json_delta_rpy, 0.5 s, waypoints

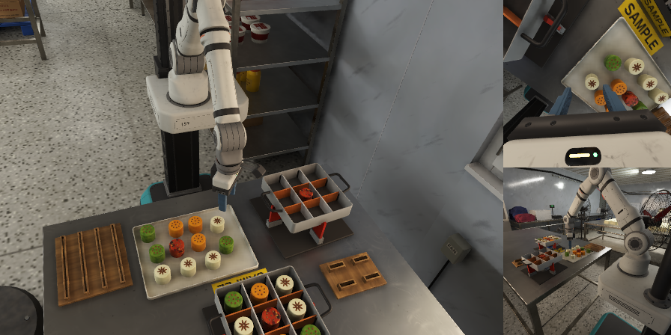R 595 -24 134, 0 1 -100, 77 -64 -1, 58. Base. Camera 1299 -291 933, -67 32 -67, 36 93 8

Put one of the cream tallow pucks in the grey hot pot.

{"arm": {"position": {"x": -3.2, "y": -24.3, "z": -60.1}, "rotation": {"roll": -0.6, "pitch": -0.1, "yaw": 0.5}}, "base": {"forward": 0.1, "left": 0.0, "turn_left": 0.0}}
